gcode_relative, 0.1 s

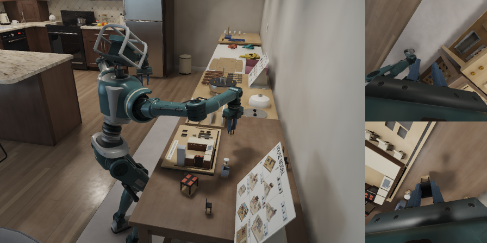R 462 -447 150, 1 0 -100, 100 2 1, 24. L 350 361 188, -1 1 -100, 95 -32 -1, 30. Base. Camera -499 -1367 855, 51 73 -46, 83 -56 1

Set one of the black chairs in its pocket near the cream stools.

T1 G91 G1 X-8.3 Y24.1 Z-0.1 A-0.1 B0.1 C-7.8 S18.7
